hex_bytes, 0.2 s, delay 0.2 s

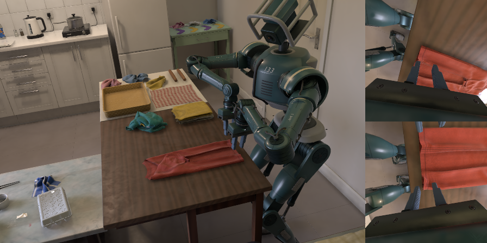R 161 802 1332, -6 98 -19, -91 -13 -40, 30. L 179 797 1200, -15 98 11, -91 -9 -40, 31. Base. Camera 1656, -4 48 88, 100 9 0

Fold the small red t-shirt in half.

7EC7E98997FE7F5896B9781A7D88B07FD7F58B5B8E800800800
